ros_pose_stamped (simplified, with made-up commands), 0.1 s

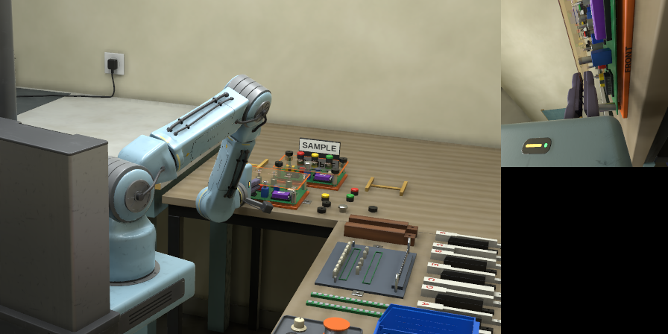R 705 59 56, 100 -2 1, 1 1 -100, 3. Base. Camera -1161 -1027 775, 82 49 -30, 52 -85 4
pose: {position: {x: 0.7046, y: 0.0588, z: 0.0558}, orientation: {x: -0.491, y: 0.506, z: -0.502, w: 0.500}}
gripper: {position: 0.0029}
base: {forward: 0.0000, left: 0.0000, turn_left: 0.000}

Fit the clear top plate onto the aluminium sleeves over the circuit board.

pose: {position: {x: 0.7046, y: 0.0587, z: 0.0522}, orientation: {x: -0.491, y: 0.505, z: -0.503, w: 0.501}}
gripper: {position: 0.0000}
base: {forward: 0.0001, left: 0.0001, turn_left: 0.000}
